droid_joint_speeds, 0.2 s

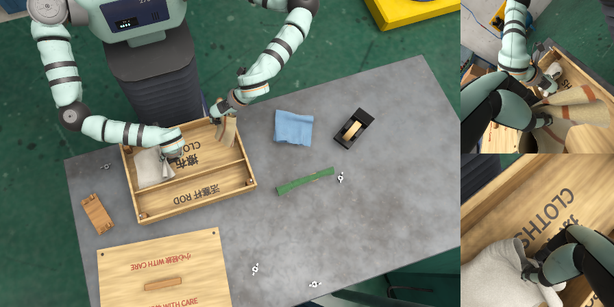R joints 66 20 -72 75 97 -106 10, 443 -60 894, 0 -68 -74, 0 74 -68, 0, tips 12 27 106, 17 40 105, 2 39 106. L joints 73 69 -67 108 131 -66 -21, 432 151 1087, 0 0 -100, -7 100 0, 0, tips 13 -29 105, 18 -41 105, 4 -42 106. Torso joints 337. Base. Camera 859 41 2091, -29 10 -95, 30 95 1

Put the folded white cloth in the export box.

[-0.01, -0.06, 0.00, -0.08, -0.04, 0.03, -0.03, 1.00, 0.000, 0.000, 0.000, 0.000, 0.000, 0.000, 0.000, 0.000, 0.000, 0.00, 0.00, 0.00, 0.00, 0.00, 0.00, 0.00, 1.00, 0.000, 0.000, 0.000, 0.000, 0.000, 0.000, 0.000, 0.000, 0.000, 0.000, 0.000, 0.000, 0.00]
